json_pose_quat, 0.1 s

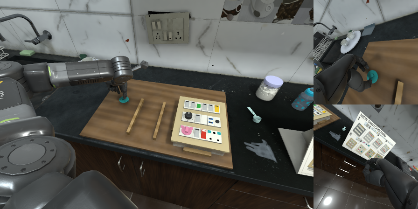R 320 -458 222, 0 0 -100, 96 27 0, 0, tips 33 78 95, 28 110 121, 5 40 64, -10 38 59, -22 38 55. L 391 520 61, 0 1 -100, -31 -95 -1, 34, tips 15 -22 124, 24 -71 125, 6 -71 125, -10 -40 66, -22 -39 60. Base. Head 38 44. Camera 68 50 541, 54 44 -72, 61 -79 -2
{"right": {"position": [0.320, -0.458, 0.222], "rotation": [0.001, 0.606, 0.796, 0.002], "gripper": 0.000, "thumb": [0.033, 0.078, 0.095], "index": [0.028, 0.110, 0.121], "middle": [0.005, 0.040, 0.064], "ring": [-0.010, 0.038, 0.059], "little": [-0.022, 0.038, 0.055]}, "left": {"position": [0.391, 0.520, 0.061], "rotation": [0.003, -0.988, 0.157, 0.000], "gripper": 0.034, "thumb": [0.015, -0.022, 0.124], "index": [0.024, -0.071, 0.125], "middle": [0.006, -0.071, 0.125], "ring": [-0.010, -0.040, 0.066], "little": [-0.022, -0.039, 0.060]}, "base": [0.000, 0.000, 0.000], "head": [0.662, 0.775]}

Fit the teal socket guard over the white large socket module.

{"right": {"position": [0.320, -0.457, 0.222], "middle": [0.005, 0.040, 0.065]}, "left": {"position": [0.391, 0.520, 0.059], "gripper": 0.029, "thumb": [0.015, -0.026, 0.124], "index": [0.024, -0.067, 0.125], "middle": [0.006, -0.067, 0.125], "little": [-0.021, -0.039, 0.060]}, "head": [0.661, 0.775]}
